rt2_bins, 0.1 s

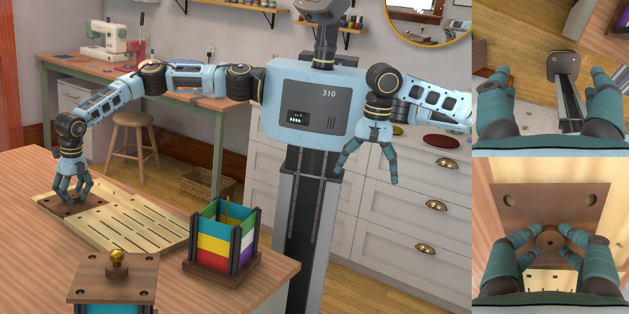R 365 -638 31, 0 0 -100, -92 38 0, 22, tips 19 -19 130, 19 19 130, -19 19 131, -19 -19 130. L 370 168 277, 0 0 -100, 0 -100 0, 112, tips 19 66 131, 19 -66 131, -19 -66 131, -19 66 131. Base. Camera 1513 147 712, -90 -24 -36, -28 96 8

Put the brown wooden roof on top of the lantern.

0 127 129 135 128 128 128 241 128 128 128 128 128 128 128 128 128 128 128 128 128 128 128 128 128 128 0 128 128 128 128 128 128 128 128 128 128 128 128 128 128 128
